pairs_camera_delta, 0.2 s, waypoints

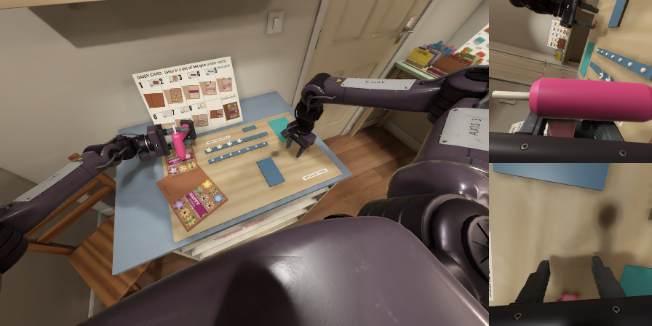R 214 -56 711, -1 57 82, -59 -67 45, 52. L -224 -105 628, 91 -26 32, -4 73 69, 48. Base. Head -23 55. Camera 601, 0 -57 -82

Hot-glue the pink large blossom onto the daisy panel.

R: position x=+45 y=-17 z=+16 rotation rx=-0.1 ry=+0.7 rz=+0.1 | L: position x=+0 y=+0 z=+0 rotation rx=+0.1 ry=+0.1 rz=-0.1 grip=-1 | base forward=+0 left=+0 turn_left=+0.0
